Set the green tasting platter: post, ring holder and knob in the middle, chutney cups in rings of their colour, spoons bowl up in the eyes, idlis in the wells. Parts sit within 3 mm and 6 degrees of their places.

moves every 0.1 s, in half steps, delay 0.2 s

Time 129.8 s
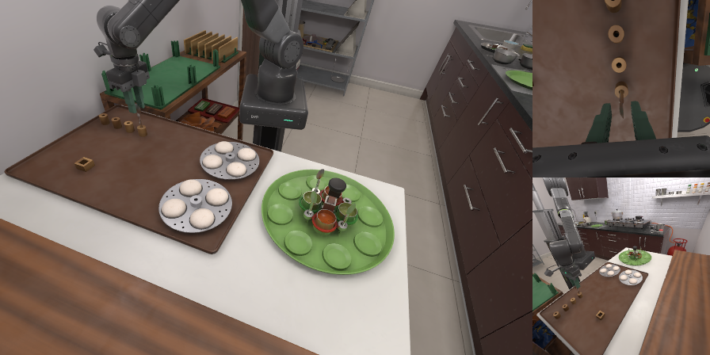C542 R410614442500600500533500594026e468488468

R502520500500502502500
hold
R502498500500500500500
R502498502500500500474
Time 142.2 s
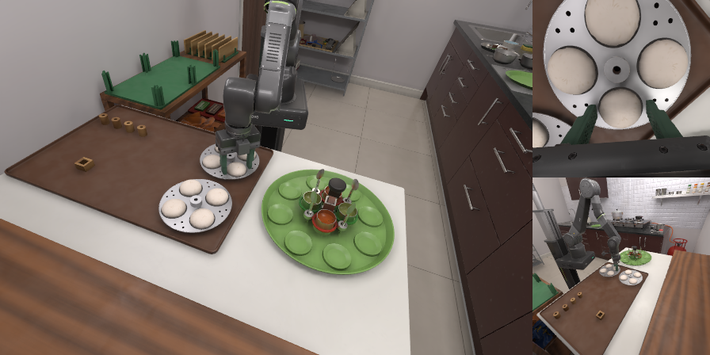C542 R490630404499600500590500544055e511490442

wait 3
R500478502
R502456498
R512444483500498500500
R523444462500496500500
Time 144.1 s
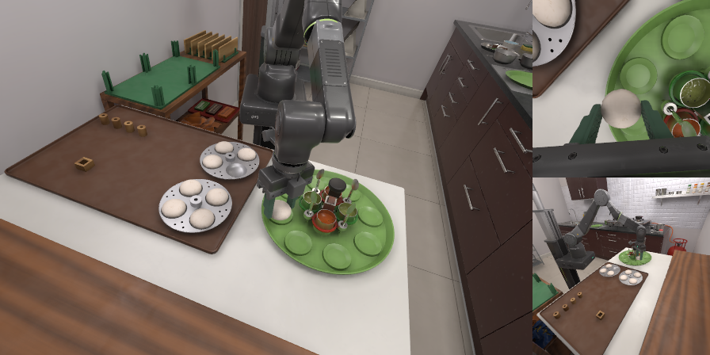C542 R522618352499600501583500556053e531506425

R601512453498492498500
R605512467498494498500
R607512489498494500500
R609514512500494500500
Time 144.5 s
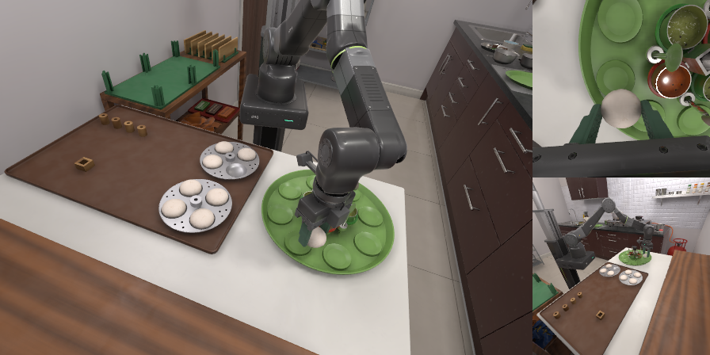C542 R543621340500600500580500560053e542517420

R606516531500494500500
R595516542500494498500
R571516542498494498500
R547520532
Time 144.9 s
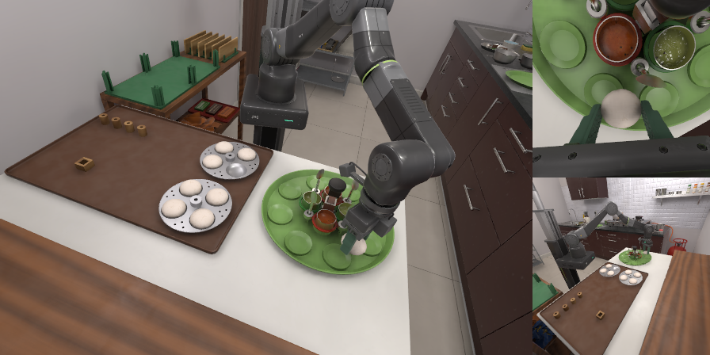C542 R566625343499600500578500563053e554519423

R523528518500498500500
R505530506
R500518502
hold
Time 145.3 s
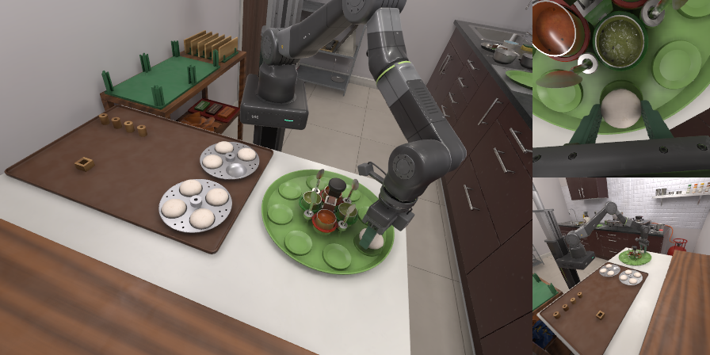C542 R575630349499600500576501565053e558520424

hold
hold
hold
R498498502500500500513
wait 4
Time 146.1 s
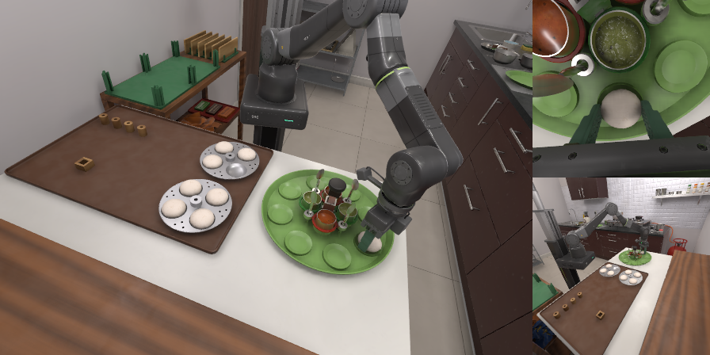C542 R575631349499600500576500565053e559521424

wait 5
R498498502
R496498502
hold
hold
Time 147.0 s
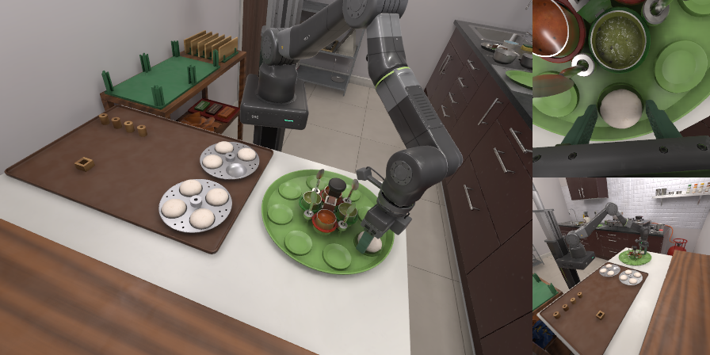C542 R575631349499600500576500565066e558521424

hold
R500478502
R496456500
R477440488500502498500
R452438476500506500500
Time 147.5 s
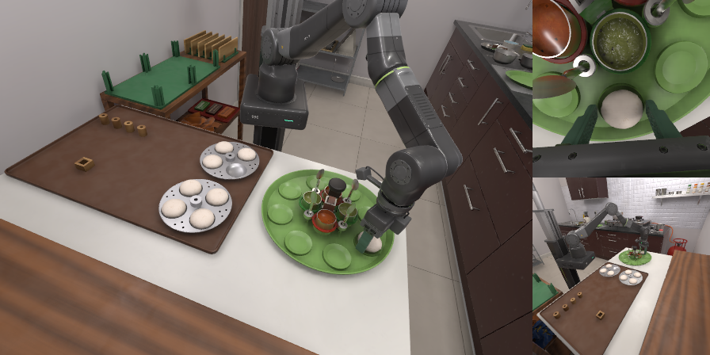C542 R575629348499600500576500565066e558518425

R425452463500508500500
R407468458500508500500
R391486464500506500500
R387494478500506500500
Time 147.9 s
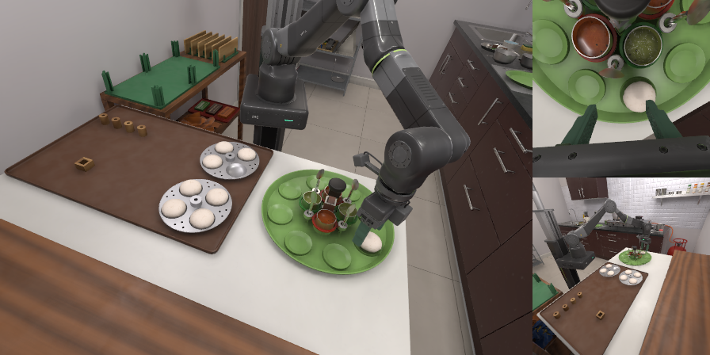C542 R563618342500600500579500562066e549516423

R386500498500508500500
R386504514500508500500
R387506524500508500500
R387506530500508500500
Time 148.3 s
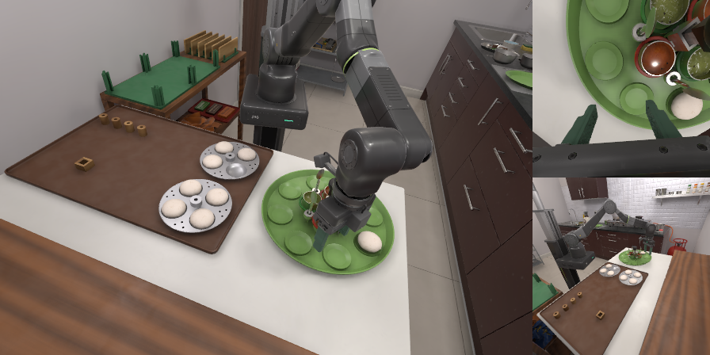C542 R539617338500600500582500557066e536514421

R389504532500506502500
R389506534500506502500
R391506535500508500500
R390508537500508500500
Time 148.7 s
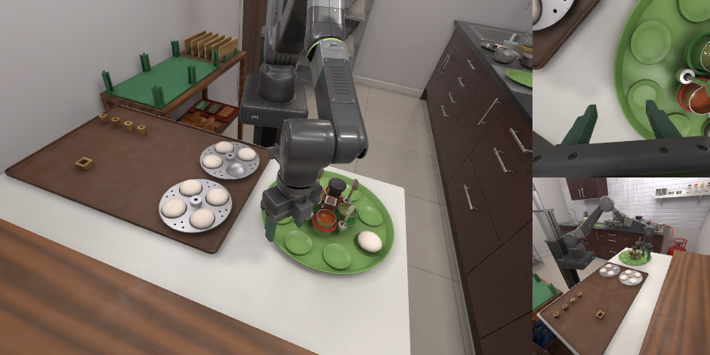C542 R515619344500600500585500553066e524510422

R390508537500508500500
R393506535500508502500
R401506532500506502500
R413506529500506500500
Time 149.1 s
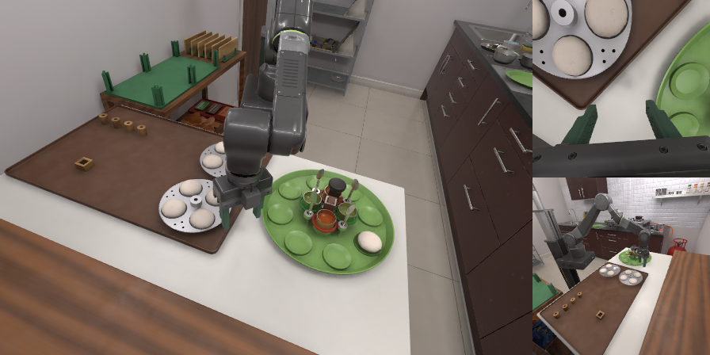C542 R491621351500600500588499548066e511508424

R436504523
R459502514500502502500
R481500508
hold
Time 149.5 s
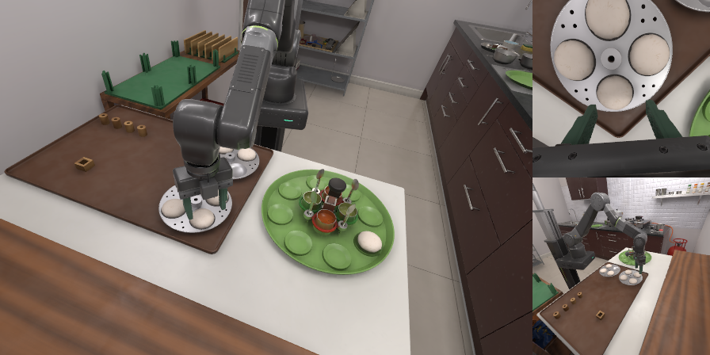C542 R474622356500600500589499545066e503508425

hold
hold
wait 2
R504498500
hold
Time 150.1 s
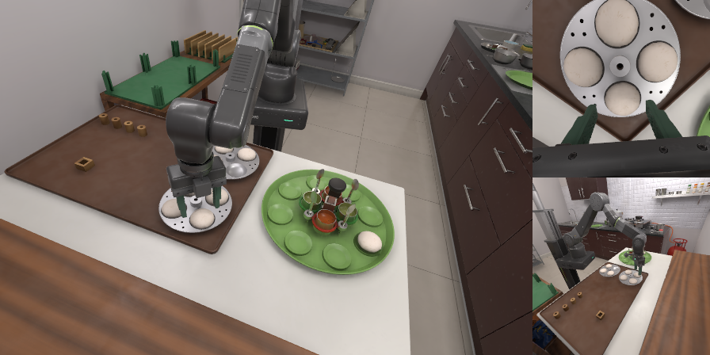C542 R473622357500600500589500545066e503508425

hold
hold
R502518504
R502536504
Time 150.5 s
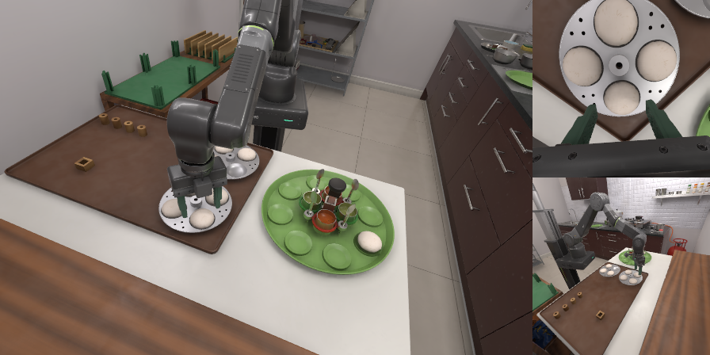C542 R473622357500600500589500545066e503508425

R502538502
R502528502
R502516502
R502508502
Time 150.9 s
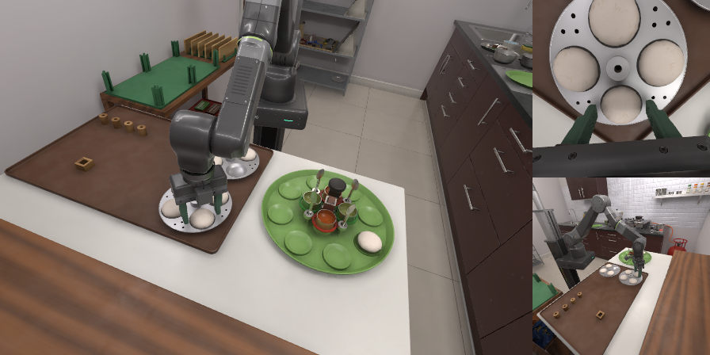C542 R473629357500600500589500545066e503511422

hold
hold
R500498502500500500485
hold
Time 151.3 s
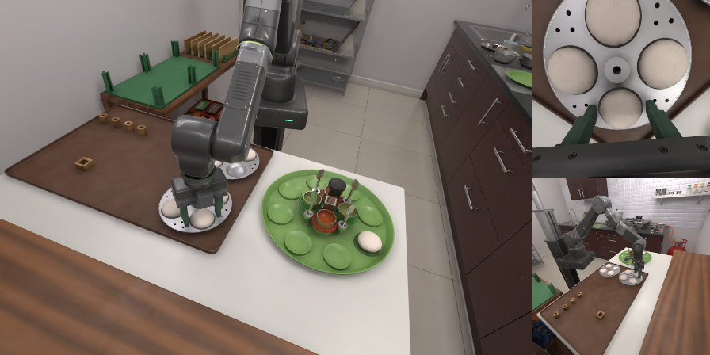C542 R473631357500600500589500545066e503512422

hold
hold
hold
hold
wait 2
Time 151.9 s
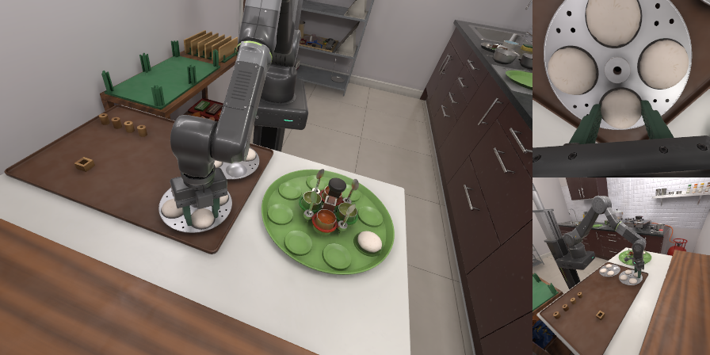C542 R473631357500600500589500545053e503512422

R502476500
R504456500500502500500
R520442496498506500500
R543444490500508500500
R574458482500510500500
R597476474500514500500
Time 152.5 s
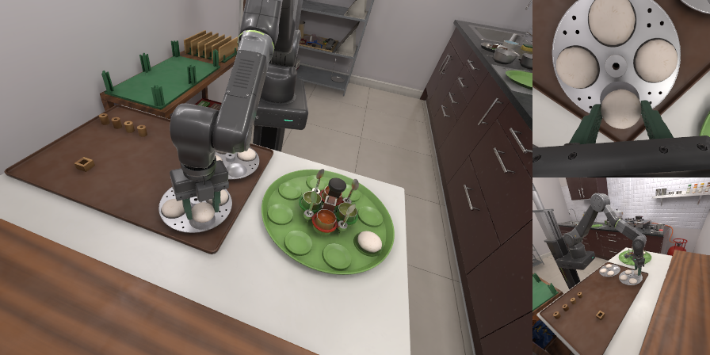C542 R476622356500600500591500542053e506507426

R609488471500516500500
R611498472500514500500
R609506473500514498500
R609512471500514498500
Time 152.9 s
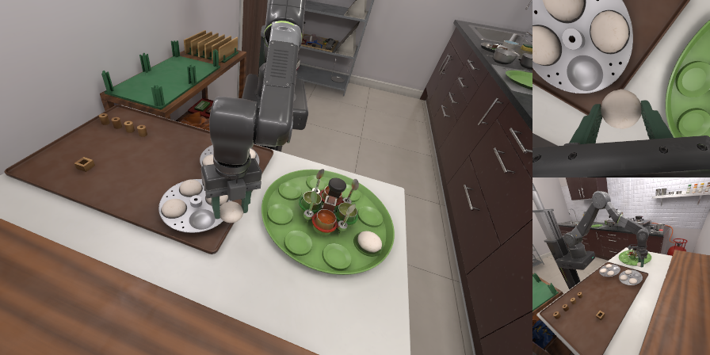C542 R497617351499600500594501533053e518506425

R609514471500514500500
R609514471498514500500
R607514473498516500500
R607516475500516498500
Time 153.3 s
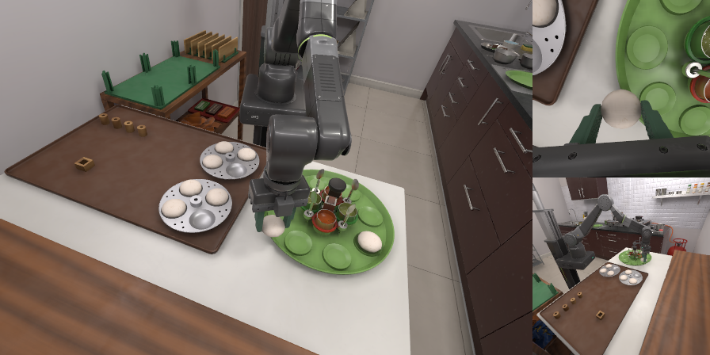C542 R521620344499600500597501523053e530511422

R606518479500514498500
R602518485500512500500
R581522493498510500500
R556526497498508500500
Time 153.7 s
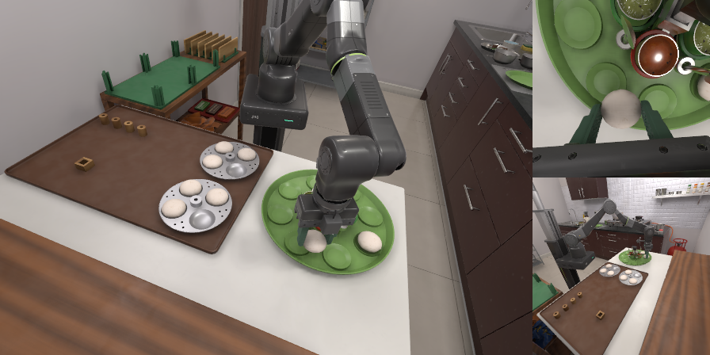C542 R544624339500600501599500512053e543519419

R526528498
R508528501500500498500
R498516502
hold
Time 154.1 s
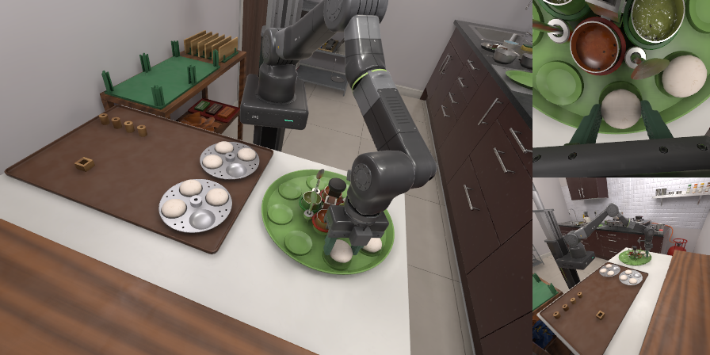C542 R554630338499600500600501507053e547524418

hold
R498498502
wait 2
R498498502
R496498502
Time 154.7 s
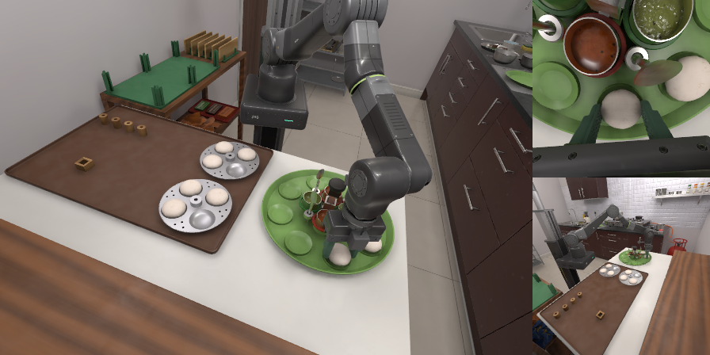C542 R554631338500600500600500507053e547524417

hold
hold
hold
R500500502500500500513
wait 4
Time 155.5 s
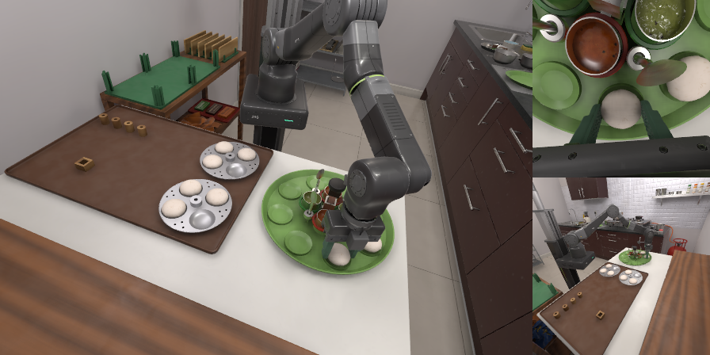C542 R554631338500600500600500507053e547524417

hold
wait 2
R498476502
R494454503500502500500
R477440508500512500500
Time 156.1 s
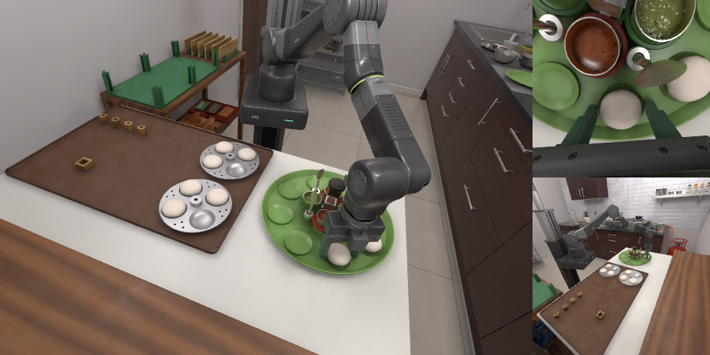C542 R554630338500600500600500507066e547523418

R455442514500524500500
R424454521500532500500
R403468526500534500500
R393482529500534500500
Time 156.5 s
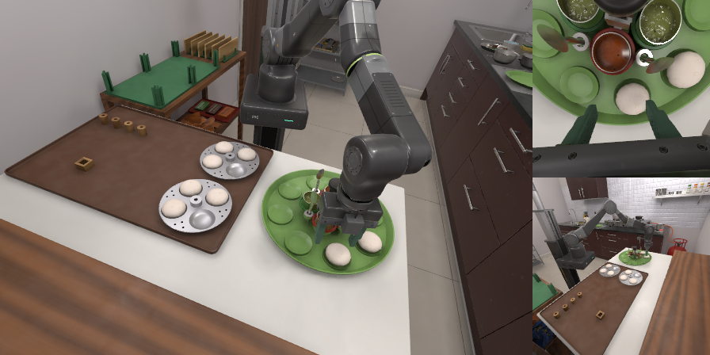C542 R544619341500600500600500492066e541514422

R393492531500534500500
R393500531500536500500
R393504529500536500500
R393506529500536500500
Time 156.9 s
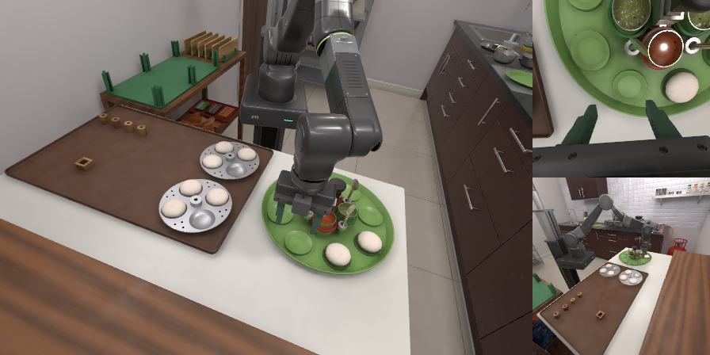C542 R521617347500600500594500466066e529508424

R393506531500536502500
R393506531500534502500
R393506529500534500500
R393508529500536500500
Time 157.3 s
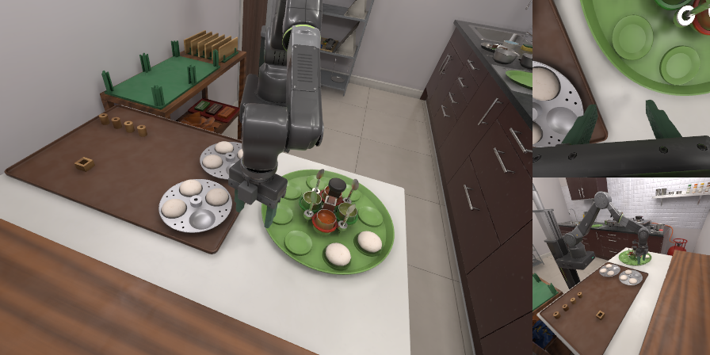C542 R498619353500600500582500443066e517505426

R393508531500536500500
R393506531500534502500
R395506529500534502500
R405506526500532500500
